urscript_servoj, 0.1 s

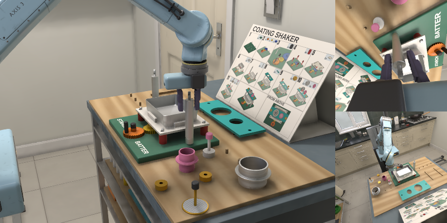R joints -12 45 -29 87 7 63 64, 634 -57 1000, 0 0 -100, -97 26 0, 32. Torso joints 578. Camera 200 -891 1367, 36 85 -38, 92 -40 -2
servoj([-0.2039, 0.7877, -0.4976, 1.5145, 0.1273, 1.1071, 1.1149])
rq_move(143)
set_torso([0.578])

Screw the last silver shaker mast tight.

servoj([-0.1334, 0.7634, -0.3559, 1.5126, 0.0082, 1.0779, 0.7257])
